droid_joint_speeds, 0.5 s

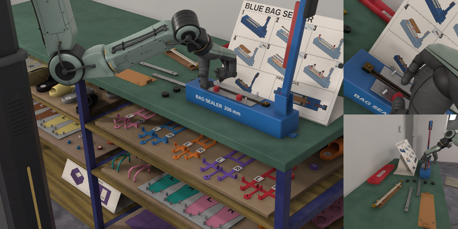R joints 46 0 113 28 -84 -42, 466 -247 79, 5 0 -100, 100 0 5, 14, tips 22 33 129, 23 80 130, 8 52 89, -13 49 79. Torso joints 715. Base. Camera -673 -1318 795, 59 66 -46, 73 -68 -5

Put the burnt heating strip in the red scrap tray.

[-0.40, -0.11, 0.10, -0.25, 0.10, 0.34, 0.90, -0.001, 0.001, 0.001, 0.001, -0.004, 0.000, 0.000, 0.000, 0.001, 0.000, 0.000, 0.000, 0.000, 0.000, 0.000, 0.000]
